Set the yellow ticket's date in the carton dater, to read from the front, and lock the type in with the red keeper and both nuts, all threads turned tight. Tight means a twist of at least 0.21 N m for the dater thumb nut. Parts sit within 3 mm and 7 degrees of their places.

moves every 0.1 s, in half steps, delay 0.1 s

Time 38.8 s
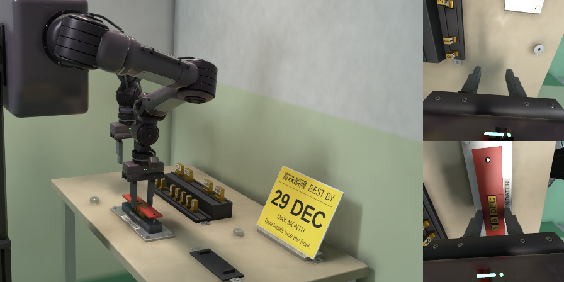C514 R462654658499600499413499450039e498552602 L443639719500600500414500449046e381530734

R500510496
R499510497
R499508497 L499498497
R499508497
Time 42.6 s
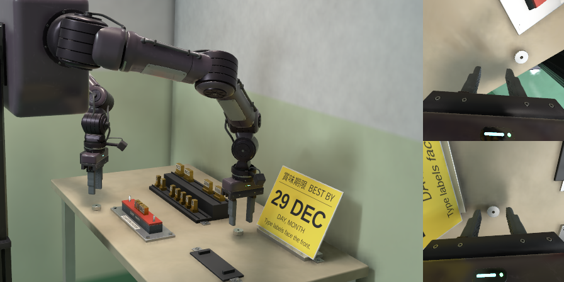C514 R533657641500600500414500448046e509545584 L421657695500600500481500402046e374541733

L501498494500498500500
L505496478500486500500
L510496458500474500500
L513494448502468501500
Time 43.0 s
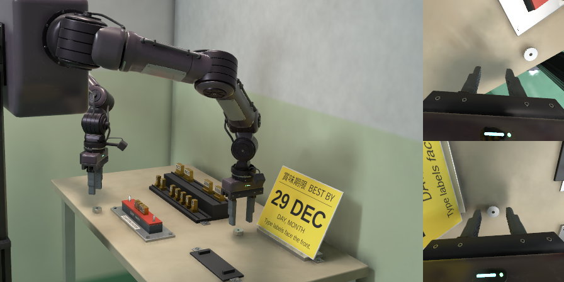C514 R533657641500600500414500448046e509545584 L421657693500600500486500401046e376541733

L514494447502466501500
L514496447500466500500
L513498448500468500500e547520495
L510502454500472500500e549520492
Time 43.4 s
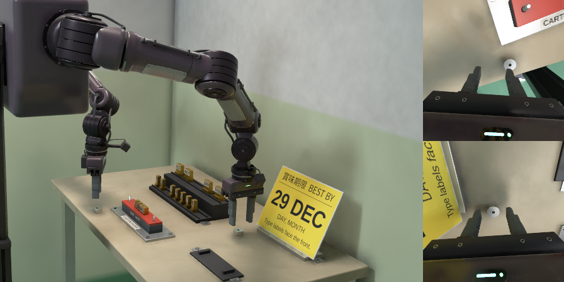C514 R533657641500600500414500449046e509545584 L424656682500600500511500401046e384546732

L510508463501476498500
L506506476
L500502491500496500500
hold
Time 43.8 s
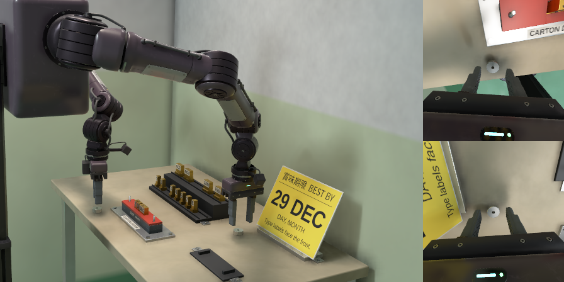C514 R533657641500600500414500449046e510545584 L427657674500600500528500404046e392550731

L498498499
R496502498 L498502499
R495520506 L497520501500498500500
R493538514 L495538502500494500500
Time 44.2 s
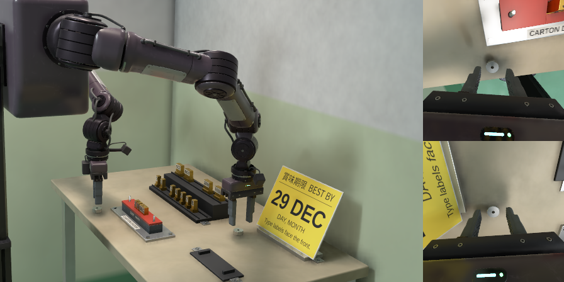C514 R533657641500600500414500449046e509545584 L426658674500600500528500404046e392550730

R492540512 L496538500
R495530504 L498530499
R498514499 L499516497
hold
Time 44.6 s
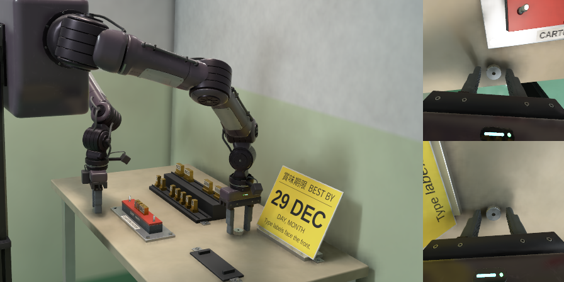C514 R532665644500600499414500449046e506551589 L426665675500600500531500405046e392554729

R498498495
R500498496502500501460 L498498499500500500460
R499498497502500501460 L498498499500500500460
R498500499500500500460 L500498500500500500460
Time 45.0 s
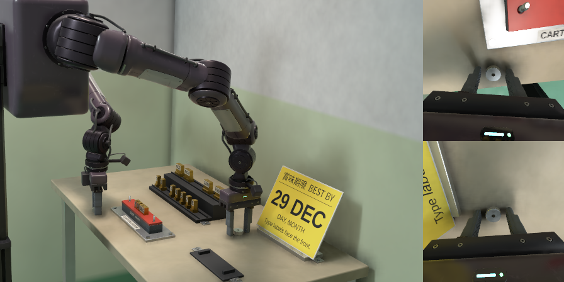C514 R532666643500600500414500448046e506551589 L426666675500600500531500405046e392554729

R496500498
R497498496500500500464 L499500497
L499500497500500500470
hold
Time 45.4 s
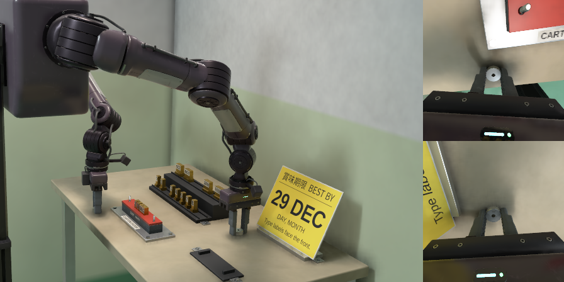C514 R532666644500600500414500449027e506552589 L426666675500600500531500405025e392554729

hold
R496494498 L499496497
R493478496 L501480498
R487460495500496500500 L510462498500498500500
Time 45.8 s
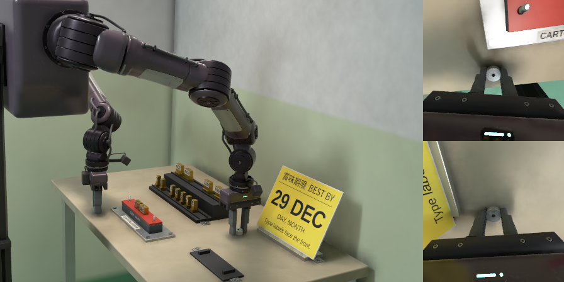C514 R531665644500600500414500449027e506551589 L426665675500600500531500405025e392554729

R465458493500484500500 L536446500500492500500e526476502
R445464494500470500500 L562438503502486501500
R435474491500464500500 L579440505502482501500
R433480490500464500500 L583448505500482500500
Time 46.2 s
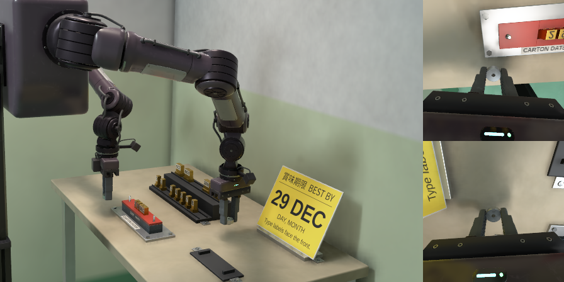C514 R523657643500600500424501436027e510545584 L436653676500600500538500407025e396550730

R430482491500464500500 L571464503500486500500
R430482491499464502500 L553478502500490500500
R430484491500464500500 L527494500
R428484492500464500500 L507504499
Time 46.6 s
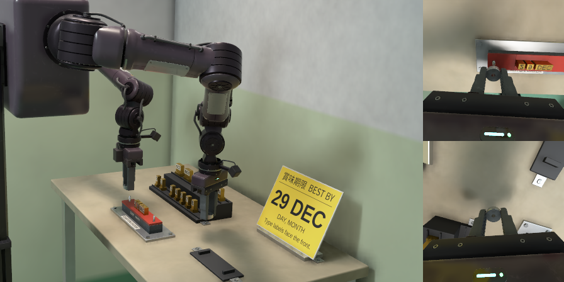C514 R508653641500600500444500417027e511540581 L450647677500600500547500412025e405548728

R428482492500464500500 L499508497
R429482493500464500500 L498508499
R430484491500464500500 L498508499
R432484492498464499500 L498506499
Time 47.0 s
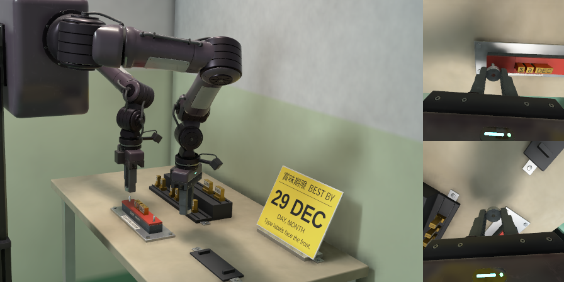C514 R492650640500600501469501405027e511537582 L450649677500600500547500412025e406548728

R432484492497464501500 L499506497
R431486494499464502500
R437492492500468500500
R447498493500474500500
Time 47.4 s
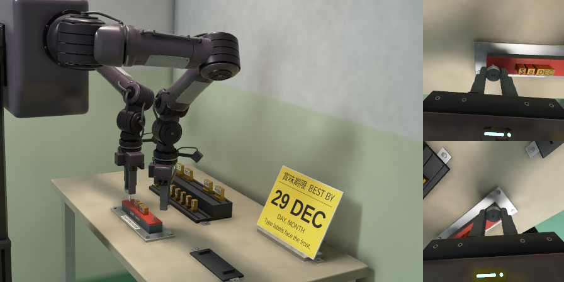C514 R478647639500600500497500400027e510535586 L451650677500600500547500412025e406549727

R469504495500486500500
R490508497
R499510497
R499508497 L499500497
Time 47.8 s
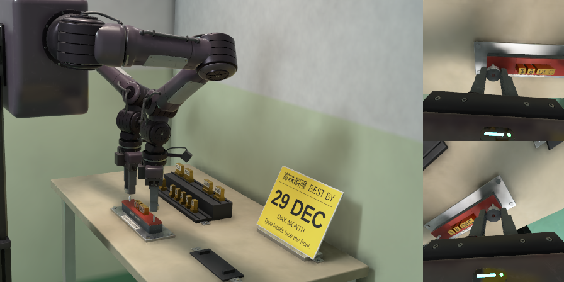C514 R472648638500600500506500400027e509536590 L450650677500600500547500411025e406549727

R499506497502500501500
R499506497
R499504497
R499502497
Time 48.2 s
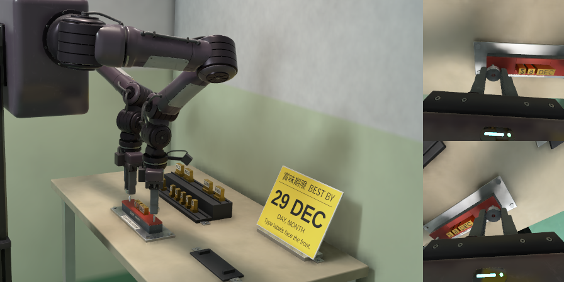C514 R473650638500600500506500400027e509537590 L450650677500600500547500411025e406549727

hold
R498500499
hold
hold
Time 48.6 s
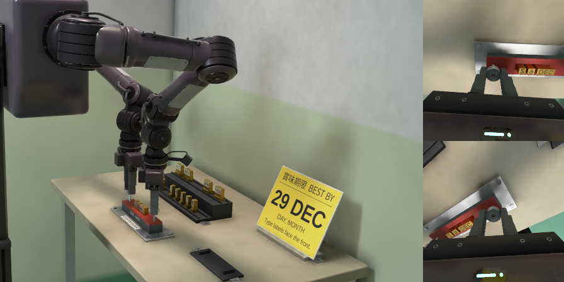C514 R472651638500600500506500400027e509538590 L450650677500600500547500412025e406549727

hold
R499502497 L500500500
R499504497 L500502500502500501500e510494498
R499506497 L500506500
R501508498 L501506498
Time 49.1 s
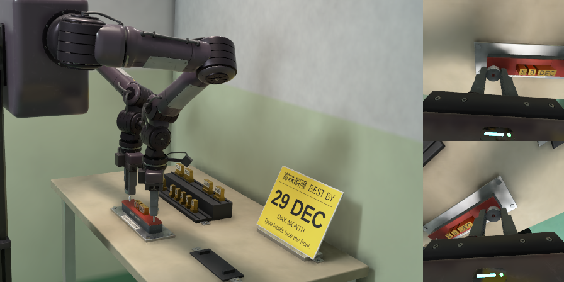C514 R472651638500600500506500400027e509538590 L451651677500600500547500411025e407549727

R501508498 L499508497
R498506499 L497508496
R497506496 L497508496
R499508497 L499508497
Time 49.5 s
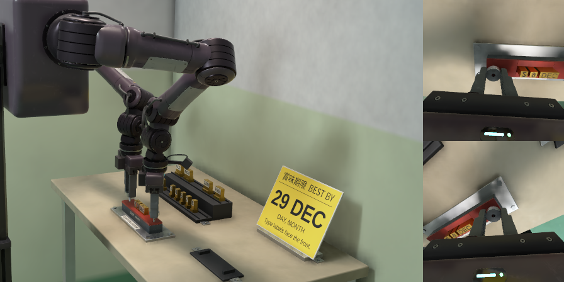C514 R473653638500600500506500400027e508539590 L451653677499600500547501412025e408550727

R499508497 L501508498
R499506497 L498506499
R499506497 L498506499
R499506497 L498508499
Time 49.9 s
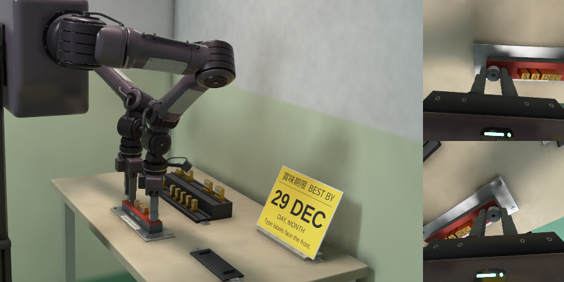C514 R472655639500600501506501400027e508540591 L451655677500600500547500411025e408551726

R499502497498500499500 L499504497
hold
R499498497500500500500 L499498497
hold
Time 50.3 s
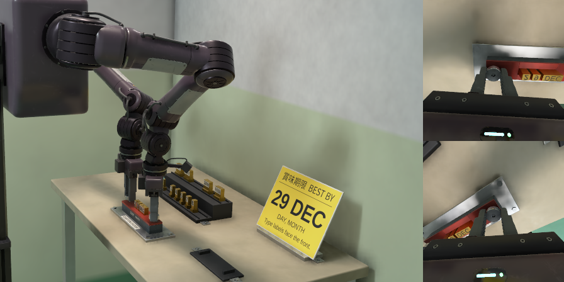C514 R473655639500600500506500400027e508541591 L451655677500600500546500411025e408551726

hold
hold
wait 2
R499500497500546500500 L499500497500546500500
R499500497500594500500 L499500497500592500500
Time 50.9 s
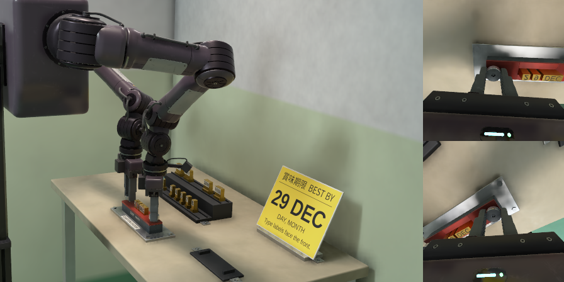C514 R473655639500600500501500400027e508541591 L451655677500600500542500409025e408551726

R499500497500610500500 L499500497500608500500e521476499
R499500497499610502500 L499500497500610500500
R499500497499610502500 L499500497500612500500
R499500497500610500500 L499500497500612500500e522474498
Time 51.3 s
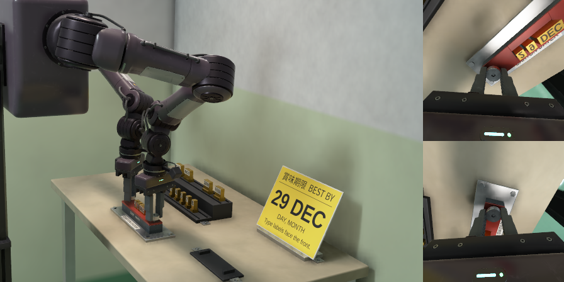C514 R473655639500600500427500432027e508548586 L451655677500600500462500407025e411547726

R499500497500612500500 L499500497500610500500
R499500497500612500500 L500500500500610500500e523472494
R499500497500610500500 L500500500500610500500e513486496
R499500497500610500500 L500500500500610500500
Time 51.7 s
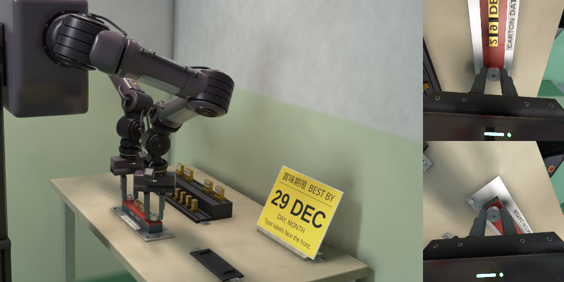C514 R473655639500600500401500510027e507556581 L450655677500600500405500467025e416541725

R499500497500610500500 L500500500500610500500e501502498
R499500497502610501500 L500500500500610500500
R499500497500610500500e494516490 L500500500500610500500e503502499
R499500497500612500500e498504499 L501500498502612501500e503504499
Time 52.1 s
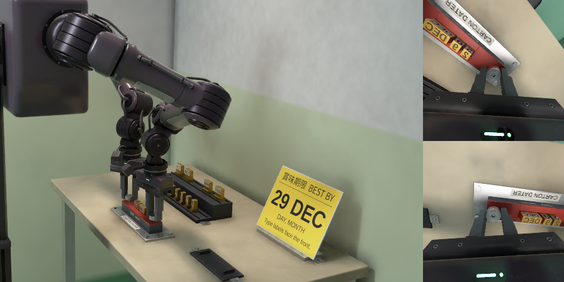C514 R473655639500600500441500581027e505562577 L450655677500600500413500549025e417540725

R499500497500610500500e500500500 L501500498500610500500e501504498
R499500497500610500500e501500498 L501500498500610500500e501504498
R499500497502612501500e501502498 L503500499500610500500e504500497
R499500497502612501500e501502498 L503500499500610500500e501504498
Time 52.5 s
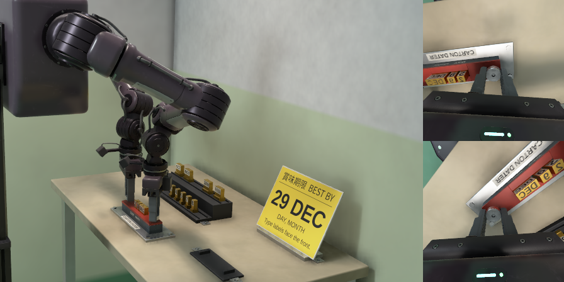C514 R473656638500600499522500598027e505563577 L450655677500600500479500598025e416540725

R499500497502610501500e502496501 L501500498500610500500e504502497
R499500497500610500500e500500500 L501500498500610500500e501502498
R499500497500610500500e500500500 L502500496500612500500e501504498
R499500497500610500500e499504497 L502500496500612500500e503502499
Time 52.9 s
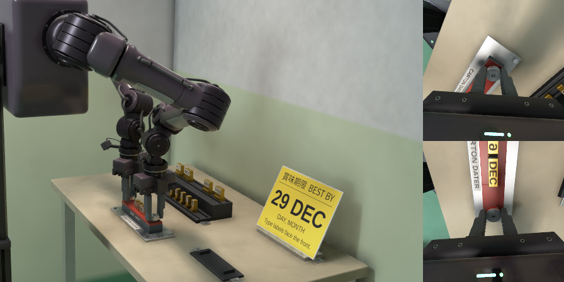C514 R473656638500600499587500549026e505563577 L450656677500600500559500581025e416540725

R499500497500610500500e500500500 L502500496500610500500e501504498
R499500497502612501500e500500500 L502500496500610500500
R499500497500612500500e501496503 L502500496500610500500
R499500497500604500500e498502499 L502500496500604500500e522482493
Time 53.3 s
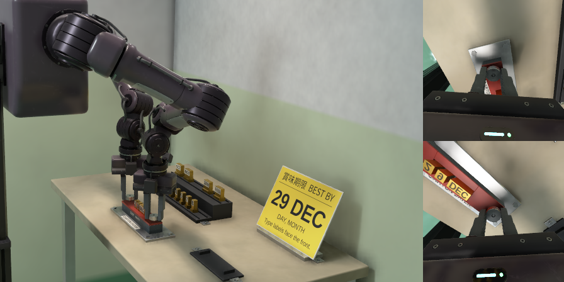C514 R472656638500600500594500467026e505563577 L450656677500600501600500510025e417540725

R499500497500564500500 L500500496500564500500
L500500496500522500500
hold
hold
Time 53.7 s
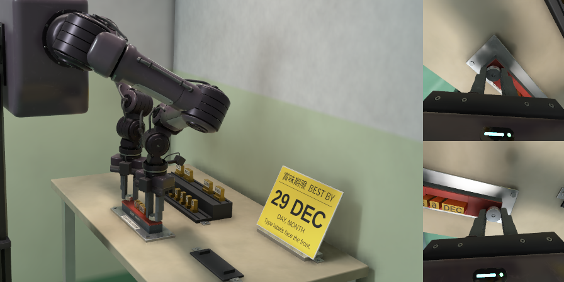C514 R472656638500600499575499433026e504564577 L450656677500600501596500470025e419537724

R499500497500500500510 L500500496500498500511
hold
hold
L499500497
L498498499500500500500
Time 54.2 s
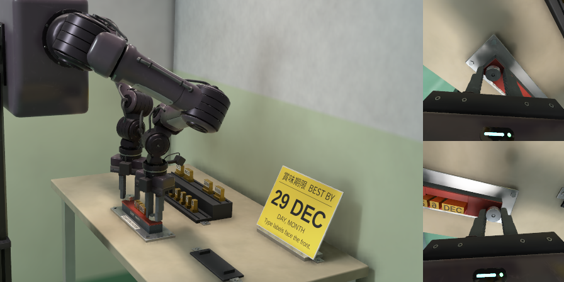C514 R472656638500600499575500433029e504564577 L451656677500600500596500471036e420537723

L498498499
R498498499502492501500 L499498497500492500500
R498500499502454501500 L499500497500452500500
R499500497501412498500 L498500499500412500500
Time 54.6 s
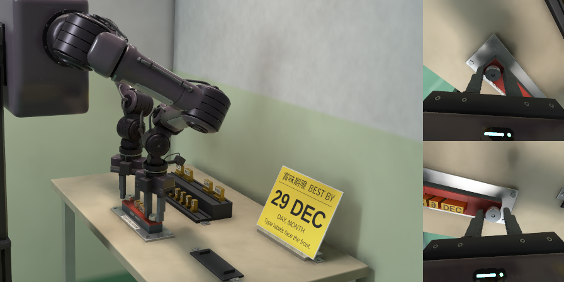C514 R472656638500600500576500435036e504564576 L451656677500600500596500473036e419537724

R501498498501392498500e510470521 L497500501500394500500
R498498499500390500500 L498498499500390500500
R498498499500390500500 L498498499502388501500
R499498497500390500500e506468523 L498500499502388501500
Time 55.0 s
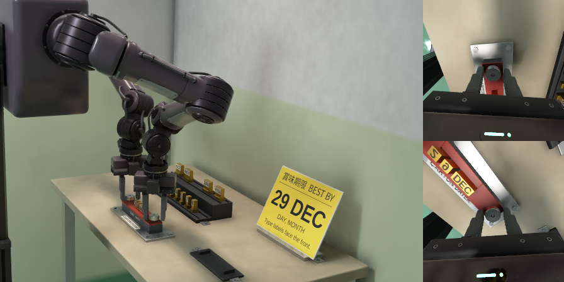C514 R473656638500600500600500504036e506558579 L451656677500600500589500545036e414543725

R499498497500390500500 L499500497501390498500
R498498499501388498500 L499498497501390498500
R498500499501388498500e503466524 L499498497500390500500e487520500
R499500497500390500500 L498500499500390500500
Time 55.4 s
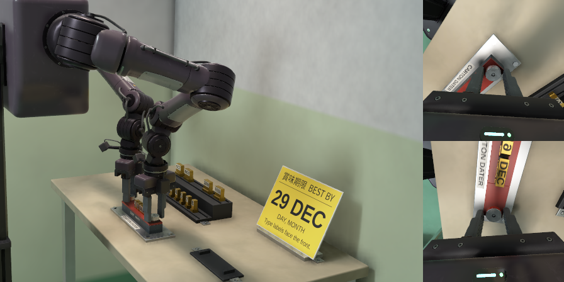C514 R473656638500600500563500578036e508551584 L451656677500600500525500597036e409549726

R499498497500390500500 L499500497500390500500
R499498497500390500500e499460529 L499498497502390501500
R499498497500390500500 L499498497502390501500
R499498497500390500500 L498500499501388498500
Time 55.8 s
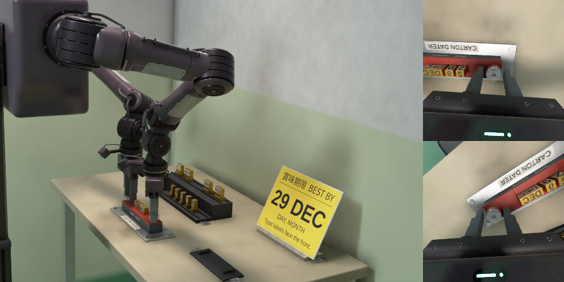C514 R472656638500600500484500599036e508543589 L451656677500600500444500583036e406553726

R499498497500390500500e497484514 L498500499501388498500e488516496
R498498499500390500500e499500502 L499498497500390500500
R499500497500390500500e501502498 L501498498500390500500
R500500496502388501500e500498500 L499500497502390501500
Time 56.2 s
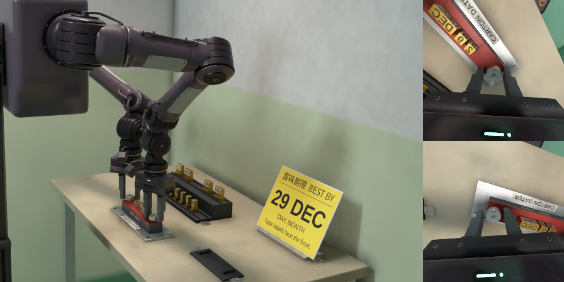C514 R472656639500600499415500553036e507539593 L451656677500600500401500513036e403557726

R499498497502388501500e501498498 L499500497500390500500
R499498497501390498500e499500502 L499498497500390500500
R498500499501390498500e499502502 L498498499500390500500
R498500499500390500500e501502498 L499498497500390500500
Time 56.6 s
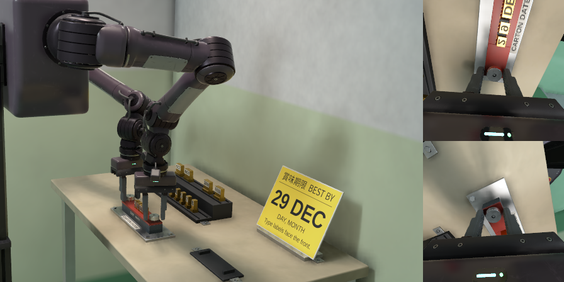C514 R473656638500600500404500472036e507539593 L451656677500600500425500434036e400561724

R499500497500390500500e501500498 L499498497500390500500
R499498497500390500500e499498502 L499500497502390501500
R499498497500390500500 L498500499502388501500
R501500498500398500463 L499498497501396498464
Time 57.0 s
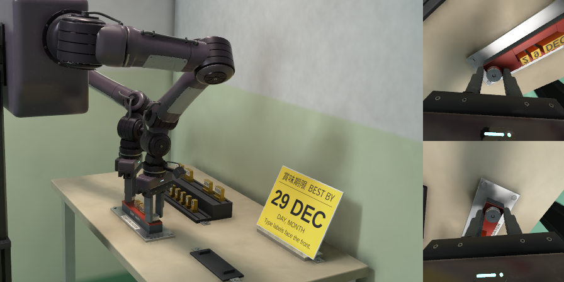C514 R472656638500600500457500410036e507538593 L451656677500600500499500400036e397565723

R501498498500436500500 L498498499501436498500
R499498497500478500500
L499498497500498500500
R499500497500500500500
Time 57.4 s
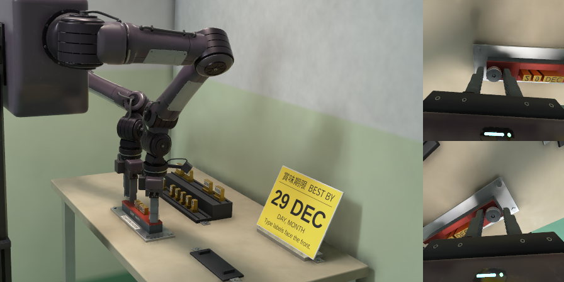C514 R473656638500600500506500400029e506534596 L451656677500600501547500412035e395568722

hold
R499500497500508500500 L499498497500508500500
R499500497500548500500 L499500497500548500500
R499500497500588500500 L499500497500588500500
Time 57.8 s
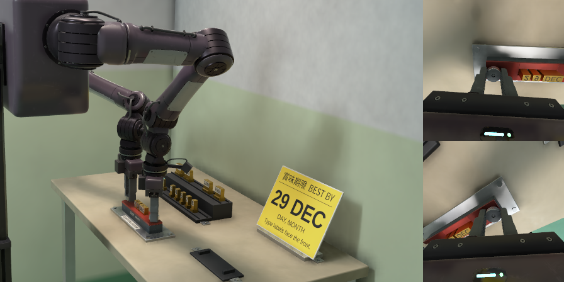C514 R473656639500600500503500400026e506534596 L451656677500600500545500411025e395567722

R499500497500606500500 L498500499500606500500e514482507
R499500497500612500500 L498500499500610500500
R499500497500612500500 L498500499502610501500
R499500497500610500500 L498500499502610501500
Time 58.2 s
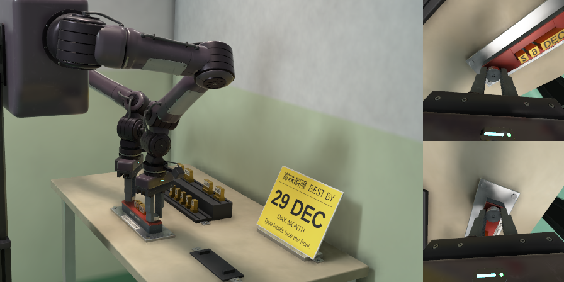C514 R473656639500600500434500425026e508542591 L451656677500600500472500404025e398564724

R499500497500610500500 L498500499500612500500e518480505
R499500497500610500500 L500500500502612501500
R499500497502610501500 L499500502502610501500
R499500497502610501500 L499500502500610500500
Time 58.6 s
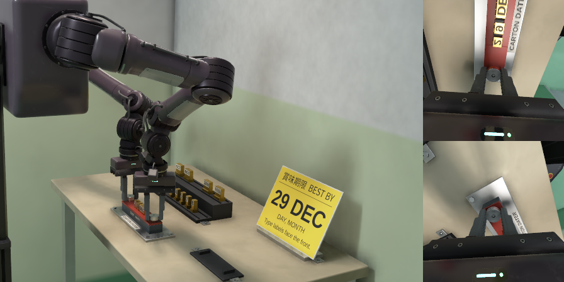C514 R473656639500600500400500499026e508550585 L451656677500600500409500458025e401560725

R499500497500612500500e495528484 L500500500500612500500
R499500497499612502500 L502500501502610501500e521478504
R499500497499610502500 L502500501500610500500
R499500497500610500500 L502500501500610500500
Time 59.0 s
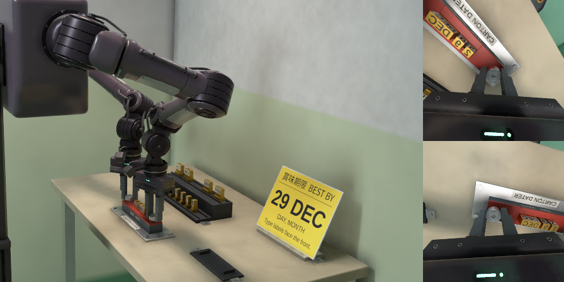C514 R473656639500600500433500574026e507557580 L450656677500600500408500539025e404556726

R499500497500610500500 L502500501502610501500
R499500497500610500500 L502500501500612500500e524472501
R499500497500610500500e497506496 L503500499500612500500
R499500497502610501500e502496501 L503500499501610498500
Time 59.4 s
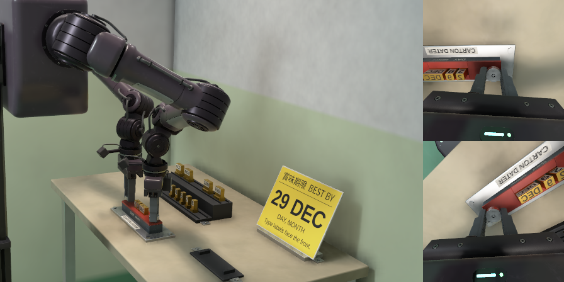C514 R472656638501600500511500599026e504564577 L450656677500600500469500595025e407552726

R499500497502612501500e502496501 L503500499501610498500
R499500497500610500500e500500500 L504500497500610500500
R499500497500610500500e500500500 L504500497500610500500
R499500497502610501500e501502498 L504500497500610500500
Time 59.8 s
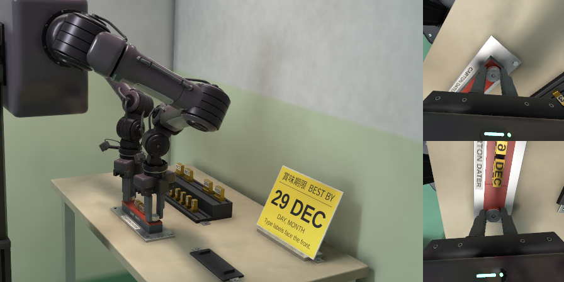C514 R472656639500600500582500558026e505563577 L450656677499600500550500587025e412546726

R499500497502610501500e500500500 L502500496500612500500
R499500497500612500500e501496503 L502500496500612500500
R499500497500612500500e499500502 L502500496500610500500
R499500497500602500500 L500500496498602499500
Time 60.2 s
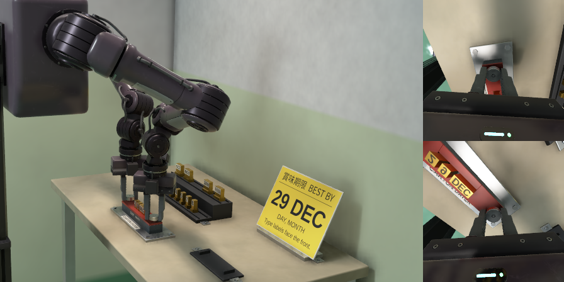C514 R473656639500600500597500477026e505563577 L450656677500600501598500520025e417540725

R499500497500564500500 L500500496500564500500
L500500496500524500500
hold
hold
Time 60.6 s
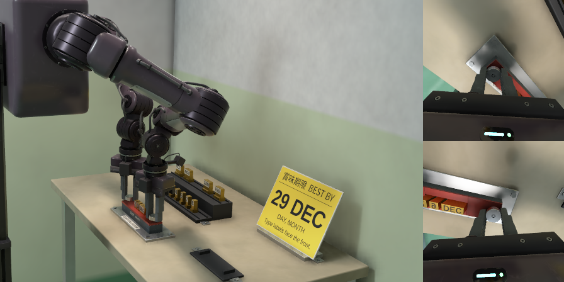C514 R473656639500600500575499433026e504565576 L451656677500600501595500470025e420537724

R499500497500500500510 L500500496500498500511
hold
hold
hold
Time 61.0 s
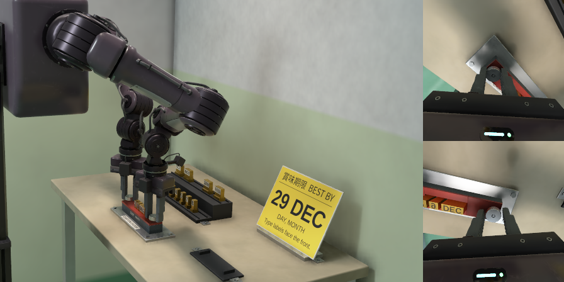C514 R472656638500600499575499433036e504565576 L451656677500600501596500470025e420537723

R499498497
L499498497
R498498499500492500500 L498498499500492500500
R498498499500454500500 L498498499500454500500
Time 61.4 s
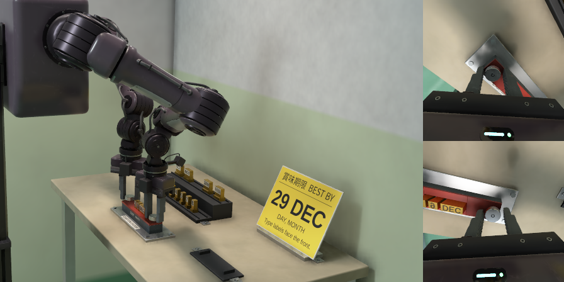C514 R473656638500600499575499434036e504565576 L451656677500600501596500471036e420537723

R498498499500412500500e511474513 L499498497500410500500
R498498499500392500500 L498500499500392500500
R498500499500390500500 L498500499500390500500
R498500499500390500500e510468519 L498498499501390498500
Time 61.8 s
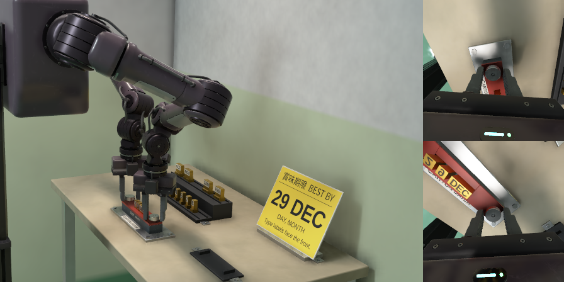C514 R473656638500600499600500494036e505561578 L451656677500600500593500536036e416541725

R499498497500390500500 L498498499501390498500
R499498497500390500500 L499500497500390500500
R499498497500388500500e505468521 L499500497500390500500
R499498497500388500500 L499498497502390501500
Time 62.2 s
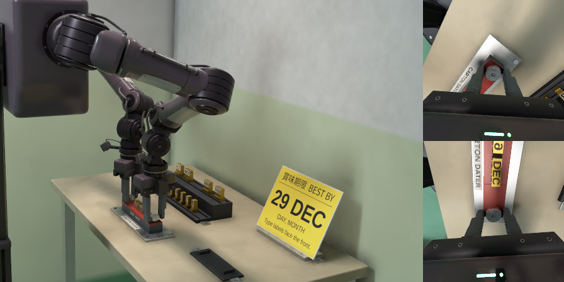C514 R472656638500600500571500570036e507555582 L451656677500600500535500594036e410547726

R499500497500390500500 L498498499502390501500
R498500499500390500500e502464526 L498500499500388500500e487518500
R498498499500390500500 L499500497501390498500
R499498497500390500500 L499498497501390498500
